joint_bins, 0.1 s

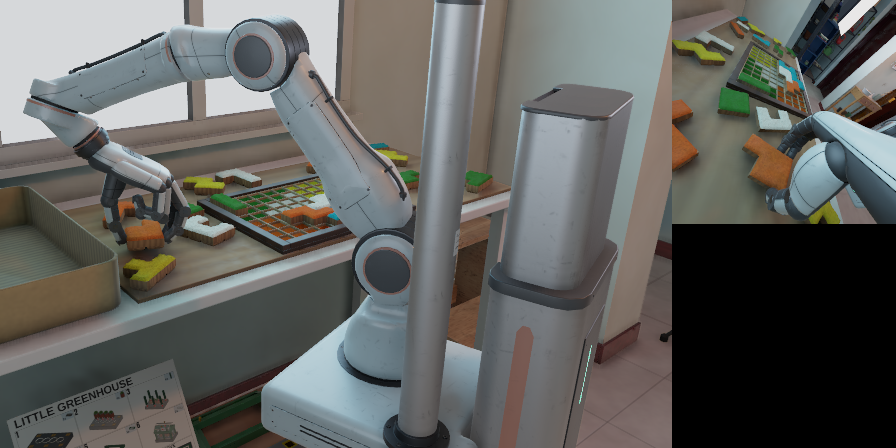R joints -12 31 81 -64 120 103, 593 9 52, 0 0 -100, -63 -78 0, 64, tips 22 24 176, 34 109 178, 9 109 177, -14 57 90, -30 56 81. Torso joints 360. Base. Camera -340 865 570, 47 -80 -37, -85 -52 4

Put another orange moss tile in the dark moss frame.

128 126 125 123 136 121 91 128 129 128 128 127 128 128 127 128 128 128 127 128 128 127 128 128 128 128
